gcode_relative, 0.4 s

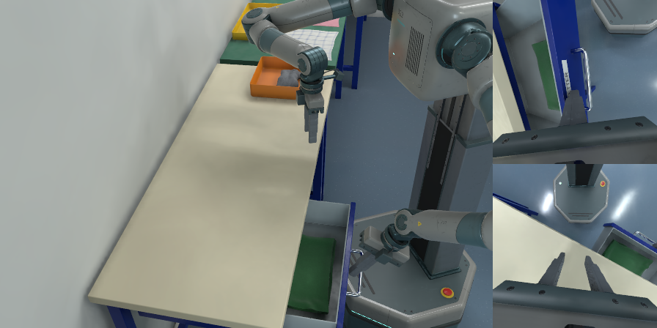R 396 -52 972, 0 0 -100, 13 99 0, 50. L 405 346 764, 44 -24 -87, -77 39 -50, 0. Base. Camera 858 1165 1949, -15 -75 -64, -97 25 -6

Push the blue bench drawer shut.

T2 G91 G1 X81.0 Y-41.9 Z-0.4 A-3.9 B-7.8 C0.1 S0.0
M100 (base) 0.1 -0.1 0.0
